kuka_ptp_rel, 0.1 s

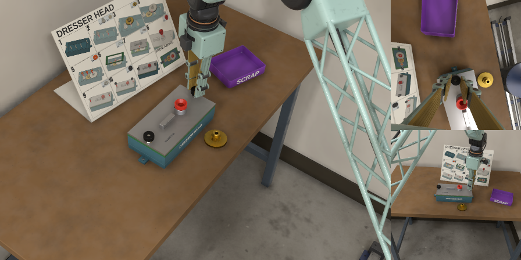R joints 28 51 81 0 48 -96, 836 -426 112, 0 0 -100, -93 37 0, 28. Torso joints 148. Camera 202 599 1249, 35 -57 -74, -81 -58 7

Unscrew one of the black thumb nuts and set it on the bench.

PTP_REL {A1 0.00, A2 0.00, A3 0.00, A4 -0.01, A5 0.01, A6 -9.05}
GRIP(17.8)
